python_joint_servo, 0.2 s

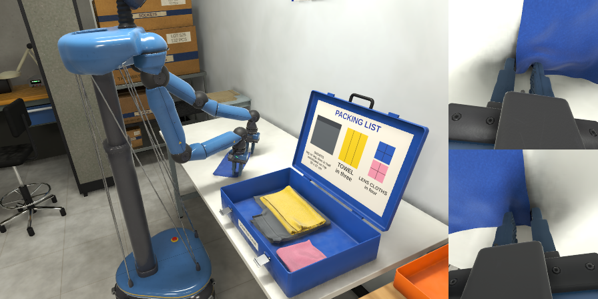R joints -9 4 93 5 -102 -40, 435 -141 24, -10 7 -99, 76 -64 -12, 24. L joints -17 45 29 -2 -81 -112, 606 60 24, -11 7 -99, -76 64 13, 24. Torso joints 737. Base. Camera -101 -1467 850, 30 85 -43, 93 -37 -7
right.servo_j([-0.157, 0.071, 1.626, 0.085, -1.787, -0.694])
right.gripper.move(0.024)
left.servo_j([-0.304, 0.780, 0.509, -0.037, -1.414, -1.959])
left.gripper.move(0.024)
torso.move(0.737)
base.move(0.000, 0.000, 0.000)

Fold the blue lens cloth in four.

right.servo_j([-0.148, 0.078, 1.630, 0.074, -1.793, -0.704])
left.servo_j([-0.306, 0.803, 0.480, -0.030, -1.398, -1.957])
